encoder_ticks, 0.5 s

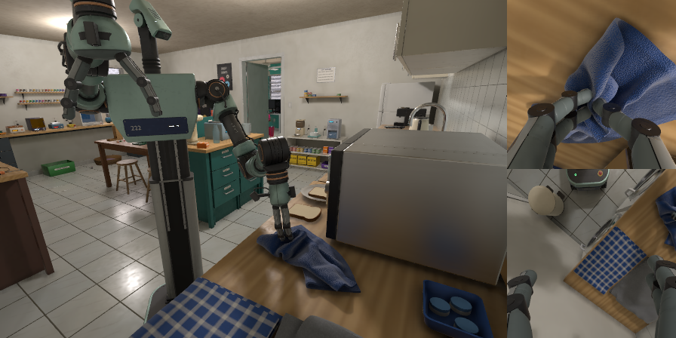R joints 105 -23 11 6 -115 -65, 624 13 1330, 0 0 -100, 0 100 0, 126, tips 0 -75 146, 12 74 147, -12 74 147. L joints 22 20 95 15 -106 -26, 556 374 976, 20 10 -98, -89 43 -13, 0, tips 0 10 147, 12 -7 148, -12 -7 147. Torso joints 805. Camera 1132 167 1347, -94 19 -29, 21 98 -3
3246,1786,2171,2121,743,1309,126,0,-75,146,12,74,147,-12,74,147,2302,2278,3131,2213,845,1756,0,0,10,147,12,-7,148,-12,-7,147,805

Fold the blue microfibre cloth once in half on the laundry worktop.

3246,1786,2170,2121,742,1309,126,0,-75,146,12,74,147,-12,74,147,2373,2233,3054,2168,842,1477,0,0,-3,141,12,3,143,-12,3,143,805
